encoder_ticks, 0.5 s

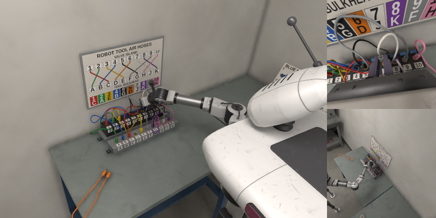R joints 44 92 -92 89 -124 51 50, 973 24 155, 76 10 -65, 13 -99 1, 12. Torso joints 616. Base. Camera -142 542 1025, 69 -41 -60, -47 -88 6
2551,3096,1004,3058,636,2631,2622,12,616,0,0,2048

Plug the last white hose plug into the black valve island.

2550,3082,994,3058,614,2621,2630,0,616,0,0,2048
